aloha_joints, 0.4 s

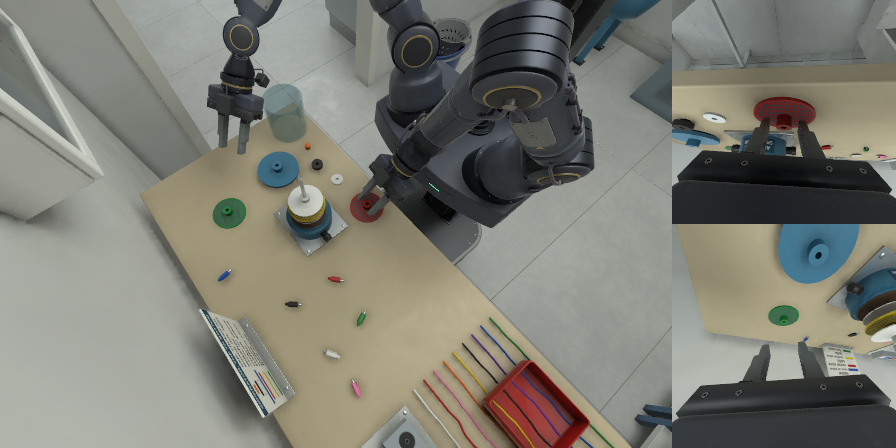R joints 35 20 23 106 6 22 -55, 539 -280 152, 57 30 -77, -47 88 0, 40. L joints -40 51 11 137 -121 52 153, 345 -13 23, 63 -10 -77, 16 99 0, 40. Torso joints 515. Base. Camera 619 238 746, -22 -33 -92, -79 62 -3
[-0.693, 0.897, 0.185, 2.390, -2.109, 0.909, 2.664, 0.36, 0.615, 0.353, 0.407, 1.847, 0.099, 0.391, -0.953, 0.36, 0.515, 0.000, 0.000, 0.000]

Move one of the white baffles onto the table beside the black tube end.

[-0.748, 0.648, 0.235, 2.390, -1.796, 0.817, 2.379, 0.36, 0.614, 0.353, 0.407, 1.847, 0.099, 0.391, -0.952, 0.36, 0.515, 0.000, 0.000, 0.000]
